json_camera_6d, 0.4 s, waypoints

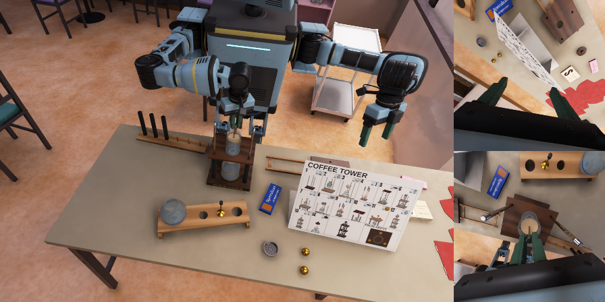R 31 -99 981, -5 66 75, -93 23 -27, 12. L 468 -39 824, 3 81 59, 92 -26 30, 87. Base. Camera 993, 5 -67 -74
{"right": {"position": [0.031, -0.099, 0.981], "rotation": [0.355, 0.711, -0.607, -0.933, 0.233, -0.272], "gripper": 0.012}, "left": {"position": [0.468, -0.039, 0.824], "rotation": [-0.396, -0.532, 0.749, 0.918, -0.258, 0.301], "gripper": 0.087}, "base": [0.000, 0.000, 0.000]}

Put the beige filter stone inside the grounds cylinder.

{"right": {"position": [0.029, -0.066, 1.017], "rotation": [0.355, 0.710, -0.608, -0.934, 0.234, -0.271], "gripper": 0.008}, "left": {"position": [0.468, -0.039, 0.824], "rotation": [-0.388, -0.541, 0.746, 0.921, -0.257, 0.292], "gripper": 0.086}, "base": [0.000, 0.000, 0.000]}
